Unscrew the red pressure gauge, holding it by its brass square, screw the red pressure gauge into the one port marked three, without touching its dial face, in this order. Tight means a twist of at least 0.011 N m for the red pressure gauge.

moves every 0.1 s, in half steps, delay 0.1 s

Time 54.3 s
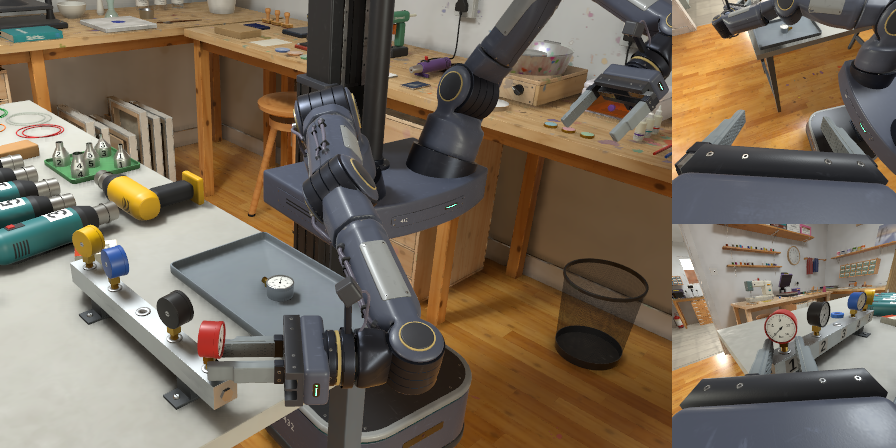C526 R467617404400499492492500600030e504597482 L611583525433566466464511593110e619521613

hold
R498496502
R498496502500500500500
R498496502500498500500
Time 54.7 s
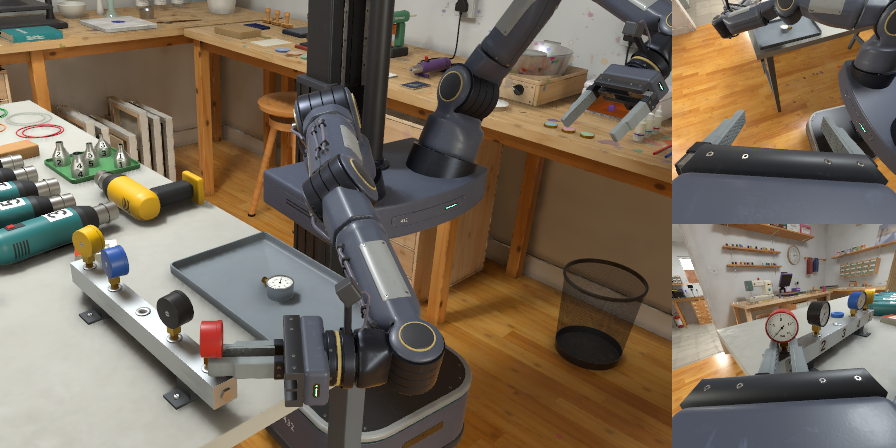C526 R467617404400499492492500600014e504597482 L611583525433566467464511593110e619521613

R498496502500494500507
R498496502500488500500
R498496502500484500500
R498496502500482500500
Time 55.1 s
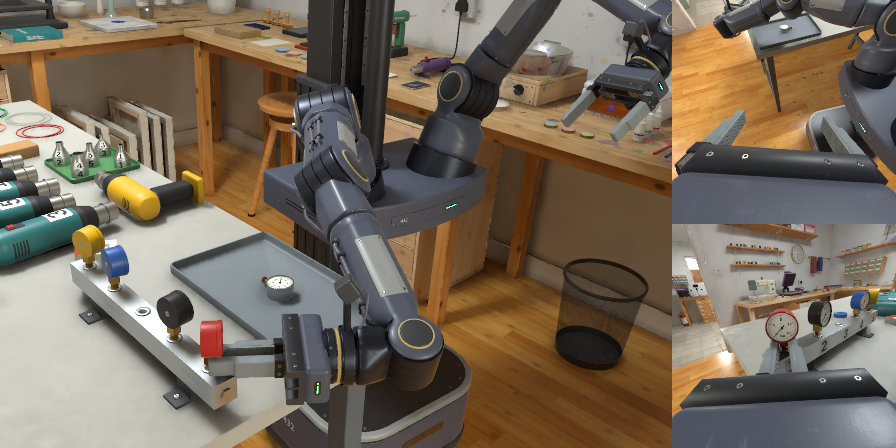C526 R467617404401499487487500599013e500593482 L611583525433566467464511593110e619521613

R498496502500478500500
R498496502500474500500
R498496502500472500500
R498494502500468500500
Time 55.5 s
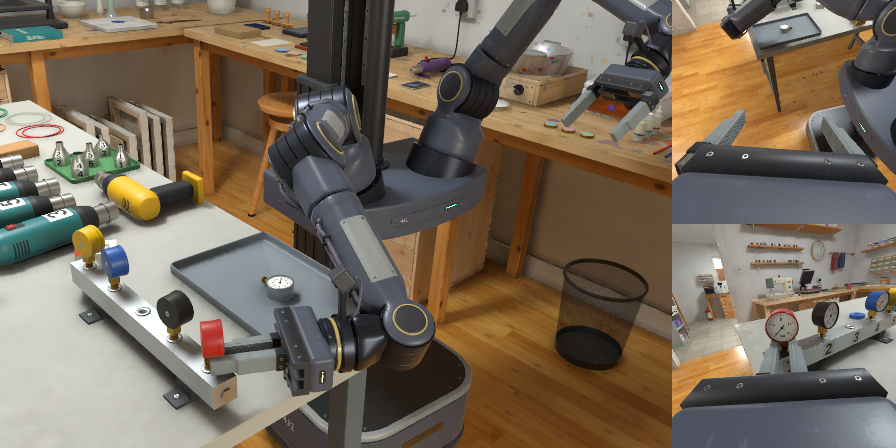C526 R467617404404500471471500596013e490583483 L611583525433566467464511593110e619521613

R498494502500464500500
R498494502500464500500
R498494502500464502500
R498494502498464500500
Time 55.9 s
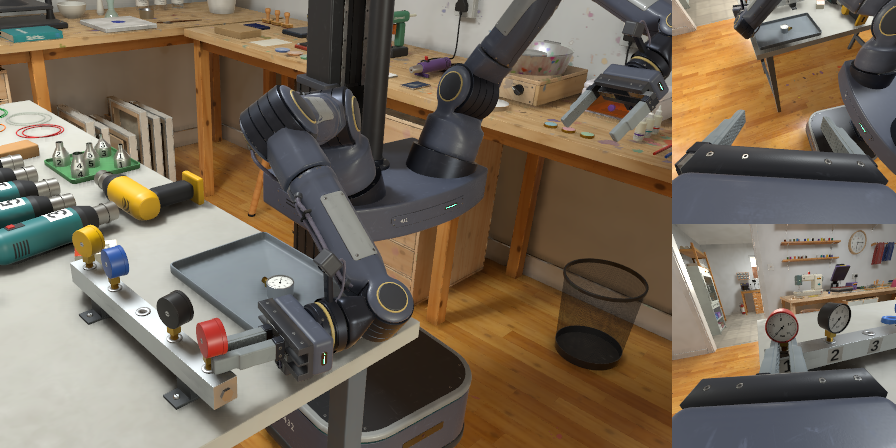C526 R467617404415500448448500585012e479572487 L611583525433566467464511593110e619521613

R500494502498464500500
R500494502500464500500
R500494502498466500500
R500494502498464500500
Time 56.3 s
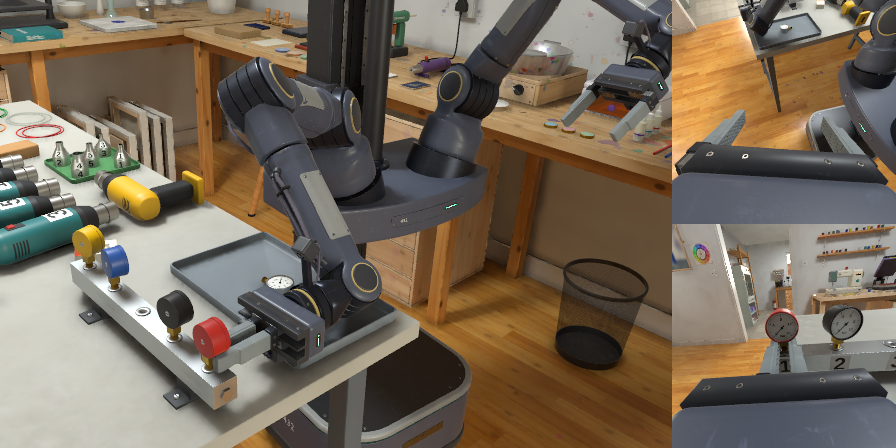C526 R467617404432500427426500568012e471564493 L610583525433566467464511593110e619521613

R500494502498464500500
R498494500498464500500
R500494500498464500500
R500494500498464500500
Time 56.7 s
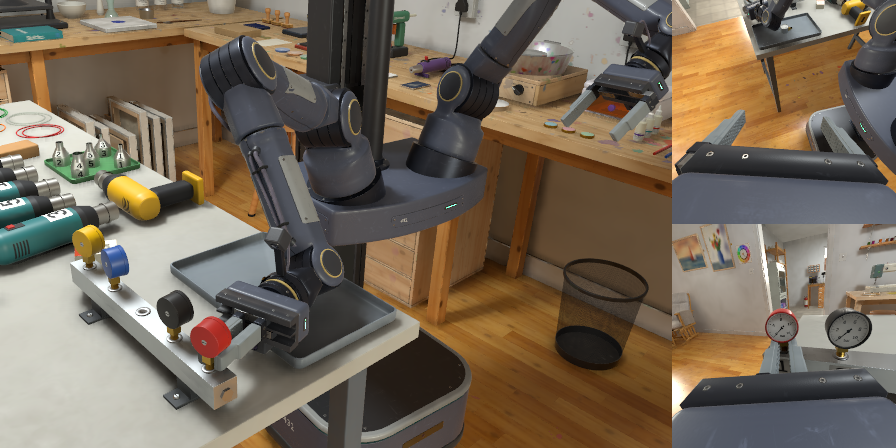C526 R467617404455500411411500545012e464558499 L611583525433566467464511593110e619521613

R500494500498466500500
R500494500498464500500
R500494502498466500500e458502528
R500496502500472500500e453512527
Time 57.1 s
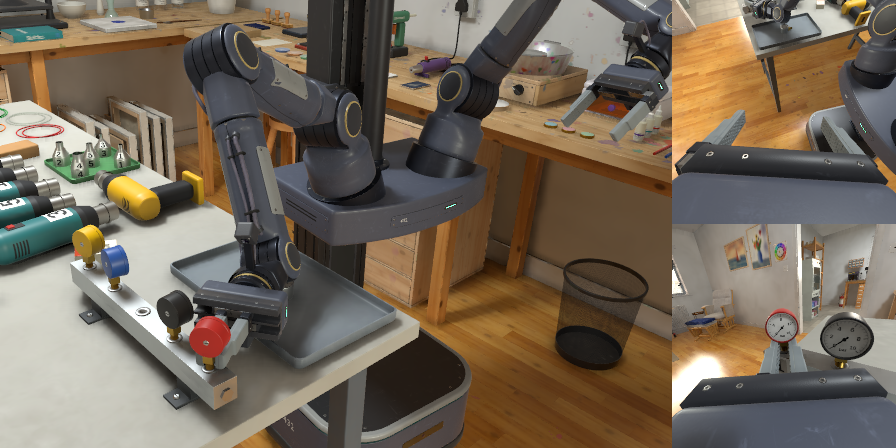C526 R467617404482500402402500518012e457555505 L611583525433566467464511593110e619521613

R500496502500480500516e459514522
R500496502498488500500
hold
R500496502500500500500
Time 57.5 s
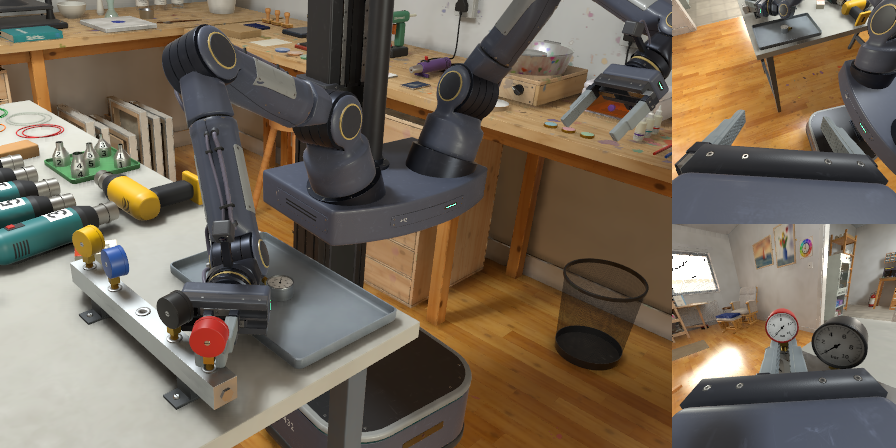C526 R467617404498500400400500502012e449557509 L610583525433566466464511593110e619521613

R498496502
hold
hold
hold
R501498508
